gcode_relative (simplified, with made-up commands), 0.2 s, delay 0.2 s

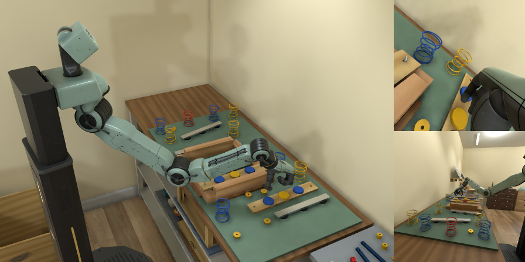R 666 -448 68, -2 -3 -100, 99 -14 -2, 38, tips 19 17 139, 20 96 140, 8 52 89, -13 48 80. Camera -312 -1288 1112, 48 71 -52, 83 -56 -1

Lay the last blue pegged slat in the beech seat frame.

G91 G1 X2.6 Y-5.1 Z-7.5 A0.4 B-0.1 C0.1 S38.0
